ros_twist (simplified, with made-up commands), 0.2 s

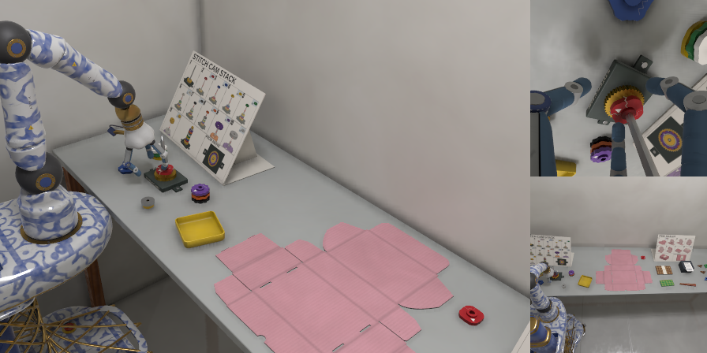R 380 21 840, 26 1 -97, 97 -1 26, 71, tips 0 -44 147, 38 22 147, -38 22 147. Base. Camera -276 -1291 1719, 54 64 -54, 77 -63 2

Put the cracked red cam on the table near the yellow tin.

twist: {linear: {x: 0.065, y: -0.074, z: -0.033}, angular: {x: -0.01, y: -0.21, z: 0.01}}
gripper: {position: 0.072}
thumb: {thumb_x: 0.000, thumb_y: 0.000, thumb_z: 0.000}
index: {index_x: 0.000, index_y: 0.000, index_z: 0.000}
middle: {middle_x: 0.000, middle_y: 0.000, middle_z: 0.000}
cmd_vel: {linear: {x: 0.000, y: 0.000}, angular: {z: 0.00}}
